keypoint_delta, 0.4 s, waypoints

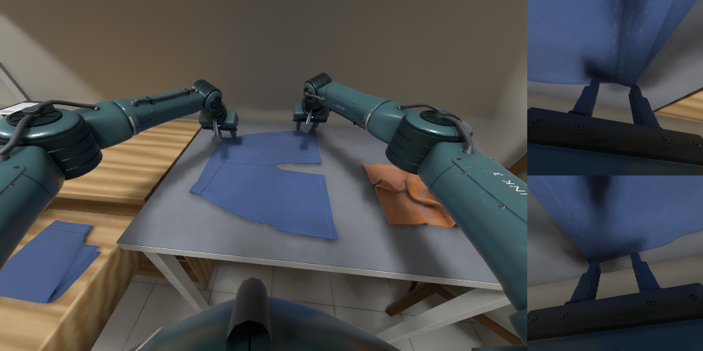R 161 330 653, 6 83 55, -100 0 10, 46. L -133 333 602, 6 83 55, -99 0 11, 44. Base. Head -3 41. Camera 538, 0 66 75, 100 0 0

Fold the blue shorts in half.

R500513500500499500500499500 L501513500499500500499500501
